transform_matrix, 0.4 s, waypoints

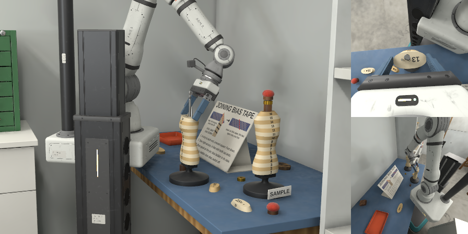R -81 -281 227, -28 45 -85, 85 53 0, 89. Base. Camera -1707 -550 495, 97 19 -17, 19 -98 1
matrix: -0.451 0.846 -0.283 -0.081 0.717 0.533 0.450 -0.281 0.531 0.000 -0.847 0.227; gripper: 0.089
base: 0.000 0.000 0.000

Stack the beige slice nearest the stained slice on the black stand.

gripper: 0.109
